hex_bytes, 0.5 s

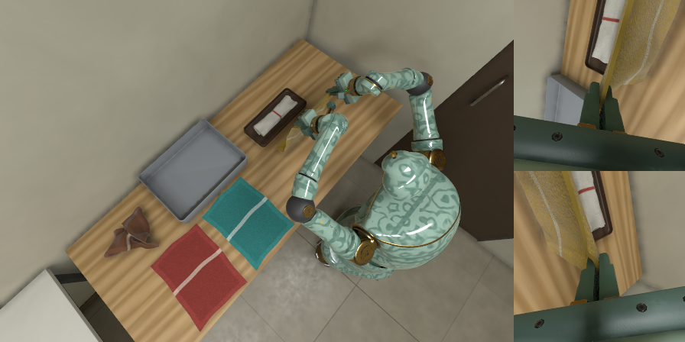R 284 902 663, -49 77 41, -54 -64 55, 3. L 144 901 511, -44 77 46, 58 63 -51, 3. Base. Camera 1180, -2 94 33, 100 2 0

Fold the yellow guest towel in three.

7ED4F58209EB7EF80EFFF7D1B048286207F47FCFF6800800800
